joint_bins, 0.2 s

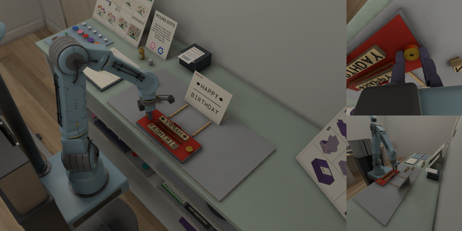R joints -48 9 -57 133 -1 49 172, 383 -22 47, 1 0 -100, 38 93 0, 24. Torso joints 343. Camera -190 -774 1087, 46 49 -74, 73 -68 0

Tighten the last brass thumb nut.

125 129 123 128 130 128 121 128 128
